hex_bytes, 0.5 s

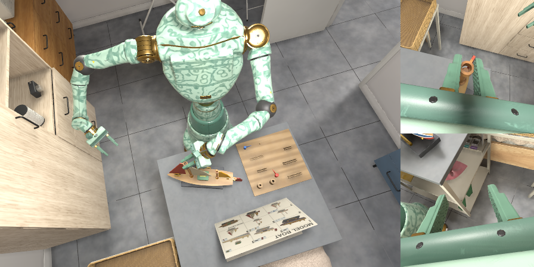R -570 1222 411, 60 62 -52, -65 0 -76, 62. L -145 1057 278, -78 58 -25, -31 -1 95, 19. Base. Camera 1414, -7 93 37, 100 7 0

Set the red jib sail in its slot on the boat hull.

8008008008008008006F27B77FE834800800800FFF800800800
